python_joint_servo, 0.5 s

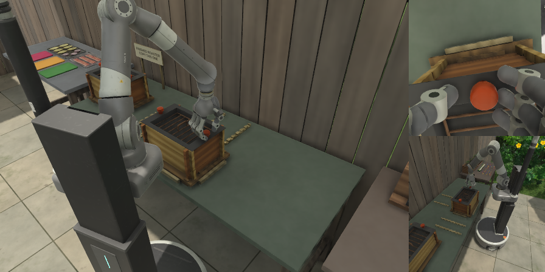R joints -28 27 -55 127 22 49 148, 446 -144 238, 0 0 -100, -85 53 0, 47, tips 0 -36 175, 30 33 178, 0 34 178, -30 33 178. Torso joints 827. Base. Camera -545 -602 1016, 72 35 -59, 41 -91 -4
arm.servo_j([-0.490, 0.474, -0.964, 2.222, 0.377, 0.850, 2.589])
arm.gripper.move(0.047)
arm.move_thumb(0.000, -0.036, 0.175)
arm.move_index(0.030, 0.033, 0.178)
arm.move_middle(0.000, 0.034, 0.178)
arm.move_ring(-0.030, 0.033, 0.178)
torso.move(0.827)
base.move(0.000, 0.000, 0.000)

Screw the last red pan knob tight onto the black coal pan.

arm.servo_j([-0.541, 0.430, -1.014, 2.233, 0.324, 0.870, 2.620])
arm.gripper.move(0.039)
arm.move_middle(0.000, 0.027, 0.177)
